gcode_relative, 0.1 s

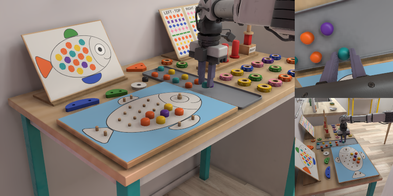R 930 38 810, 1 1 -100, -98 -20 -1, 23. Base. Camera 142 730 1200, 79 -48 -40, -52 -85 -1

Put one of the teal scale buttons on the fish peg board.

G91 G1 X-4.0 Y13.3 Z10.0 A0.0 B0.0 C0.0 S0.0
